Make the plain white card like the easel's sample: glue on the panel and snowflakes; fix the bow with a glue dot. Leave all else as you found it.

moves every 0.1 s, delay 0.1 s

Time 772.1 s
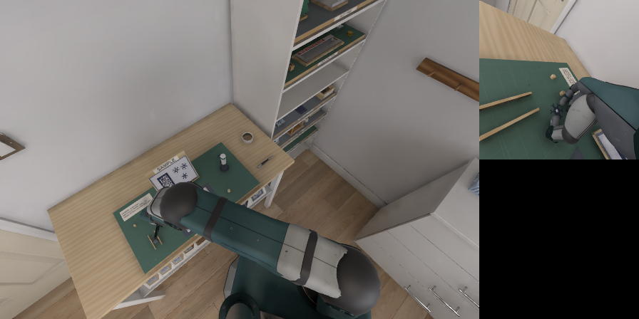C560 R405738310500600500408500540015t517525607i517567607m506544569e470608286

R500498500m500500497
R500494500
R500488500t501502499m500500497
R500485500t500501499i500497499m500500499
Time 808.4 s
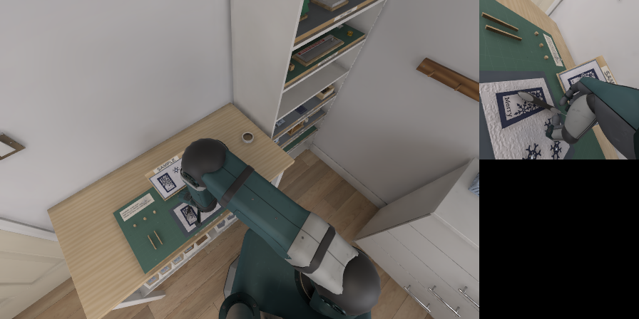C560 R445730331505598521407497537014t517527606i517568608m506543574e483592303

R497503502508490496500
R497502501505493498500
R498501500503496499500
R500500500502497499500
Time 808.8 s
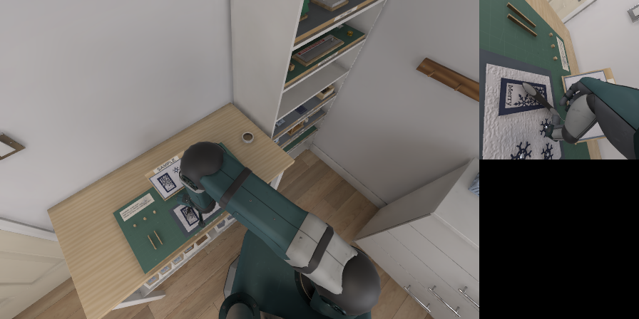C560 R444731332507594533402499522013t517527607i517567608m506543574e482594302

hold
R500500500
hold
hold
R498507500
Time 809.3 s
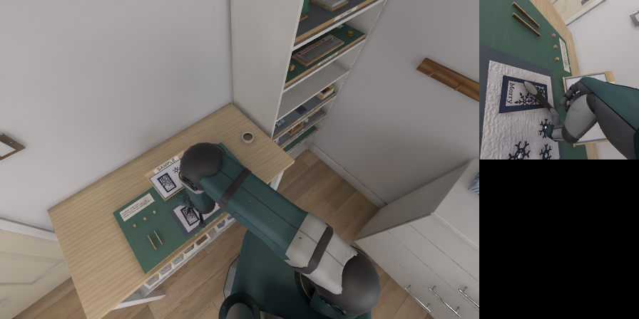C560 R444731332507593535402500519013t517527607i517567608m506543574e482594302

R495513499500499500500
R496514499
R498510499
R500505500
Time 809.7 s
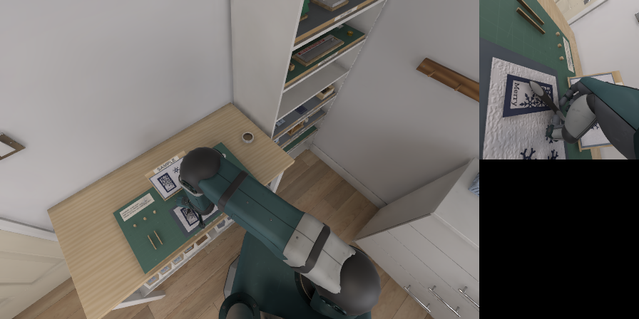C560 R443736332507593535402500518013t517527607i517567608m506543574e481598302

hold
hold
Rt500504500i500495501
hold
Ri501495500
